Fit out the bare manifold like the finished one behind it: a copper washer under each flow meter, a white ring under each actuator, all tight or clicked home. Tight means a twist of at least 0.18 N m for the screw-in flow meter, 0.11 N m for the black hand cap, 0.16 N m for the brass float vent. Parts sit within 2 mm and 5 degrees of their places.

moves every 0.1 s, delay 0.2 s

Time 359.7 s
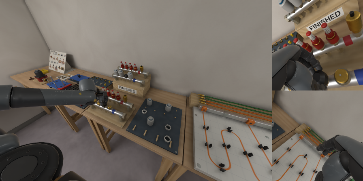C535 R620542277500600500538500593096t517487622i529606623m506607625r482607621e598520169 L443615373499600492489492401029t517477624i526431625m506431625r487458557e390532285 E522536

L499500501500536499500
L499500502499535499500
L499500502499536500500
L499501502499539500500
L499500501499542500500
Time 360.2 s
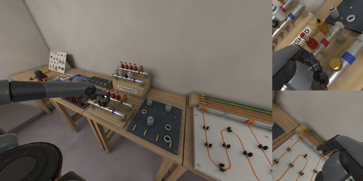C535 R620542277500600500538500593096t517487622i529606623m506607625r482607621e598521169 L443615373494600494431492428029t517477624i526431625m506431625r487458557e390532286 E522536

L500500501500546499500t498485496r500499499e515503528
L500500501499550499500
L500500501499553500500
L501500501499553500500
L501500501499554500500
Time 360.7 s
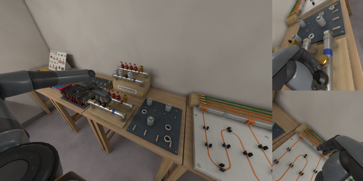C535 R620542277500600500538500593096t517487622i529606623m506607625r482607621e598521169 L442615373492600501400492503029t517476624i526430625m506431625r486457556e397535299 E522536

L501500501499554500500e527508528
L501499501500554500500
L501499501500554501500
L501500501500554501500e517504514
L501500501500553501500
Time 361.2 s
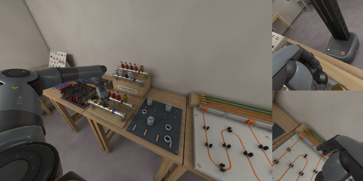C535 R620541277500600500538500593096t517487622i529606623m506607625r482607621e599520169 L442615373497600508450492586029t516476623i526430625m506431625r486457556e409539314 E522536

L501500500500545501500
L501500500499534501500
L501500500499521501500e503497501
hold
hold
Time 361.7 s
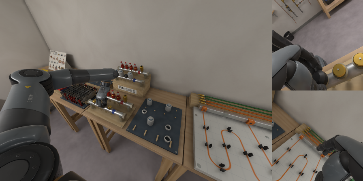C535 R620542277500600500538500593096t517487622i529606623m506607625r482607621e598520169 L442615374503600507535492593029t516476623i526431625m506430625r486457556e414541318 E522536

Lt501486497
Lt501487497
Lt501494499i500503499m500504499
L501500499501498500500t499500500i500499500m500500501
L502499499501489500500t500501500m500499500
L502498500500477500500t500501500i500498500m500498500
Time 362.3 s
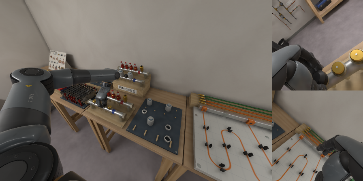C535 R620542277500600500538500593096t517487622i529606623m506607625r482607621e598520169 L442615373503600507541492591030t516477624i526431625m506430625r486457556e415540318 E522536

L501498500500463500500t500502500i500498500m500498499
L501497501500451500500t500503500i500497500m500497500
L501497501500446500500e489495490
L500499500500445499500m500498500
L499500500500445499500r500501503
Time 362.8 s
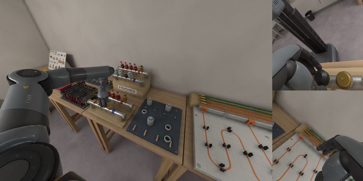C535 R620542277500600500538500593096t517487622i529606623m506607625r482607621e598520169 L443614374498600508477492597037t516480624i526426625m506427625r486457556e413541317 E522536

L499500500500444500500t501500500r500502506
L499500500500444500500r500503506e475487470
L499500500501445500500r500502506
L500500500501445500500r500501505
L499500500501445500500
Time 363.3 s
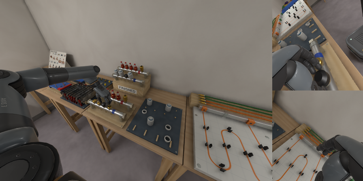C535 R620542277500600500538500593096t517487622i529606623m506607625r482607621e598521169 L443615374492600502404491528039t516481624i526426625m506426625r487460562e402536306 E522536

L499500500501451500500
L499500500501458500500
L500500500501462500500
L501500499501463500500
L501500499501464500500
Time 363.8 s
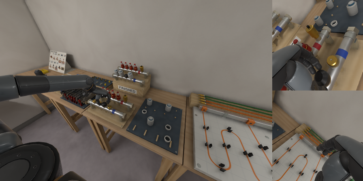C535 R620542277500600500538500593096t517487622i529606623m506607625r482607621e598520169 L442614374493600495421491440039t516481624i526426625m506426625r487460566e392533289 E522536

L501500499501464500500
L500500499500463500500
L500500500500459500500
L500500501501456500500
L500501501501452500500
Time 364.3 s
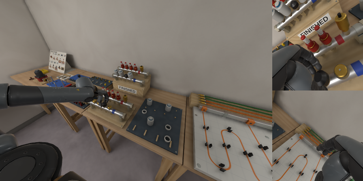C535 R620542277500600500538500593096t517487622i529606623m506607625r482607621e598520169 L442614373498600491479491403039t516481624i526426625m506426625r487460566e390532284 E522536

L499502501501448500500
L499503500500456500500
L499502500500469500500e512503521
L499501500500482501500
Lm500499500
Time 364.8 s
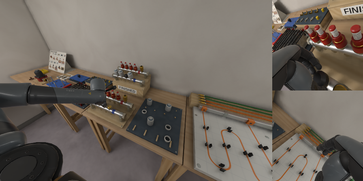C535 R620542277500600500538500593096t517487622i529606623m506607625r482607621e598520169 L442615374505600494559492420039t516481624i526426625m506426624r487460566e393535293 E522536

hold
hold
Lt500497500i500503500m500501501
L500501500499500499500t500495500i499505500m500504501
Lt500498500i499505500
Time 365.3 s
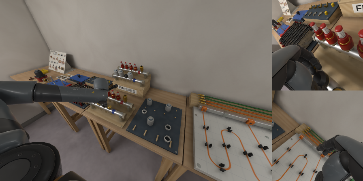C535 R620542277500600500538500593096t517487622i529606623m506607625r482607621e598521169 L442615374505600494567493426038t516481624i526426625m506427624r487460566e395535297 E522536

L499501500t500501500i499506500m500505500
Li499506500m500506500
L500500500500503500500i500500499m500506500
L501500500500514500500t501493499i500503499m500501499
L501500499500527500500t501484497i500506498m500504497r500499498
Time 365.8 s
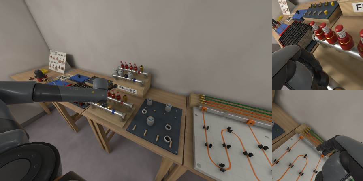C535 R620542277500600500538500593096t517487622i529606623m506607625r482607621e598520169 L442615374506600494567491426032t517481624i525432625m506433625r487460566e395535296 E522536

L501500499500540499500t502479495i499509498m500507496r500500497
L501500499500549499500t501483496m500507497
L501499499500549500500t501482496i499510498m500508497r500500497
L501499499500545499500t501481496i499512497m500509497r500500497
L501499499500541499500t501480495m500510497
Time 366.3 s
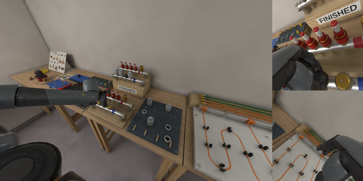C535 R620542277500600500538500593096t517487622i529606623m506607625r482607621e598520169 L443616373500600491506491401029t517478623i525431625m506433624r487460563e391533287 E522536

L500500499500539500500r500500497
L500500500500537500500m500510496
L499500500499536500500
L499500500499537500500r500499498
L499500501499538500500
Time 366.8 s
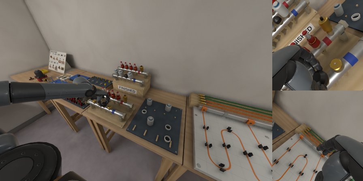C535 R620542277500600500538500593096t517487622i529606623m506607625r482607621e598521169 L442616374494600494436491423029t517477623i525432625m506433624r487460559e390532285 E522536

L500500500499542500500
L500500500500548499500r500499499
L500500500499553499500e520507534
L500499500499554500500
L500499500500547501500
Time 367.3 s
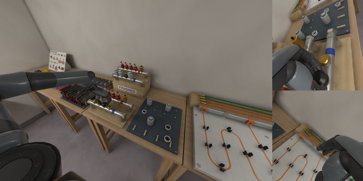C535 R620542277500600500538500593096t517487622i529606623m506607625r482607621e598521169 L443616374492600500400492494029t517477623i525432625m506433624r487458557e395534296 E522536

L500499500500534500500
L500499500499524500500e514502515
L500499500499519501500
L500499501500516501500
L500499500500516501500
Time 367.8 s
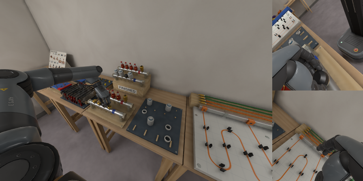C535 R620541277500600500538500593096t517487622i529606623m506607625r482607621e598520169 L443616373494600505420492559029t517477623i525432625m506433624r487458557e404538309 E522536

L500499500500516501500
L500499501500515500500
L500499500500513500500
L500499500500509501500t498480495m500509497r500499499
L500499500500506501500
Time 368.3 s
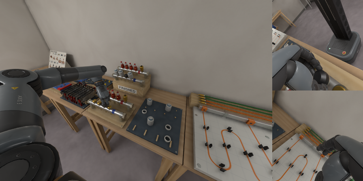C535 R620541277500600500538500593096t517487622i529606623m506607625r482607621e598521169 L443616373496600507440492580029t519477623i526431625m506433624r487458557e408539313 E522536

L500499500500506500500
L500499500500506500500
L500499501500506500500
L500499500500506500500t497480495
L499499500500505500500
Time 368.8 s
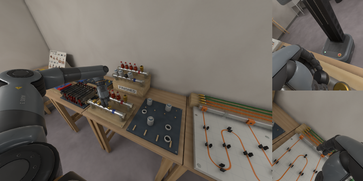C535 R620541277500600500538500593096t517487622i529606623m506607625r482607621e598521169 L443616373496600507450492586029t519477623i526431625m506433624r486457556e410540314 E522536

L499499500500505500500
L500500500500500500500
hold
hold
hold
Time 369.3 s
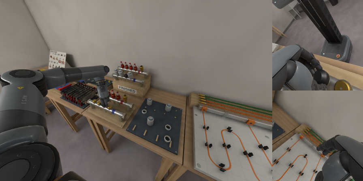C535 R620541277500600500538500593096t517487622i529606623m506607625r482607621e598520169 L443616373497600507453492588028t517477623i526430625m506434624r486457556e410540315 E522536

hold
Lt498483496m500507498
L500500499t499492499i500506499m500503499
Lt500501500i500499500m500499500
hold
Lt500501500i500498500m500498500
Lt500501500i500498500m500498500
Lt500503500i500496500m500496500
Lt500505500i500496500m500493500r500502504
Lt500503500r500503506
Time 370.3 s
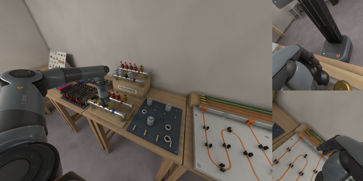C535 R620541277500600500538500593096t517487622i529606623m506607625r482607621e598520169 L443616373497600507454492588034t517480624i526428625m506431625r486457556e410540315 E522536

Lt500501500r500502508
L501499500i500499500m500495501
L502494499500499500500t500501500i500498500m500494501r500500504
L504489497500497500500m500493500r500500503
L512486492500491500500
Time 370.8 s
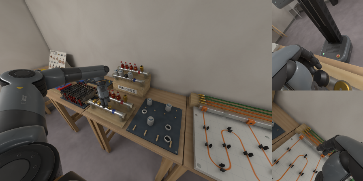C535 R620541277500600500538500593096t517487622i529606623m506607625r482607621e599520169 L443615373497600507454492588042t517483624i526424625m506426624r487460564e410540315 E522536

L519486488500484500500m500499500
L529489486499478499500m500502500
L538493485499474498500
L544498488499472499500
L549501492499472499500e499494497
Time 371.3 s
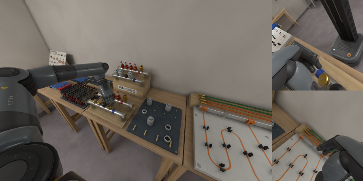C535 R620541277500600500538500593096t517487622i529606623m506607625r482607621e598520169 L453609368495600505431493572046t517484624i526422625m506421625r487460567e406537311 E522536

L551504496499472498500e503495501
L551506499500472498500e505498504
L550508503500472498500e508500508
L551508507500472498500e512499511
L549510510501472498500e516498513
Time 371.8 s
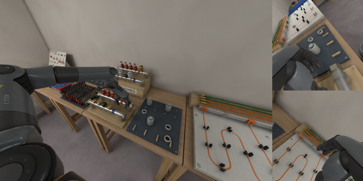C535 R620541277500600500538500593096t517487622i529606623m506607625r482607621e598521169 L480610365495600501404495527045t517484624i526422625m506422625r487460567e406534309 E522536

L548511512501472499500
L546510513501471499500
L542510515502472498500
L535509513502474498500
L527509511502476499500
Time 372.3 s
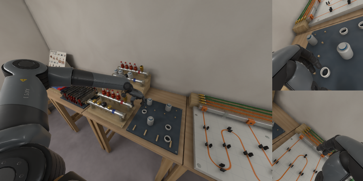C535 R620541277500600500538500593096t517487622i529606623m506607625r482607621e598520169 L506616371497600499404497473045t517484624i526422625m506422625r487460567e416533317 E522536

L519508509502482499500
L513507507502489499500
L506505504501494499500
hold
hold
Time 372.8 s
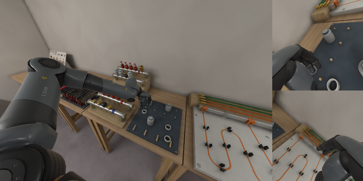C535 R620541277500600500538500593096t517487622i529606623m506607625r482607621e598521169 L518620375500600500418500443045t517484624i526422625m506422625r487460567e426533323 E522536

hold
L500504500
L500509501
L500514501
L500517501e505507504
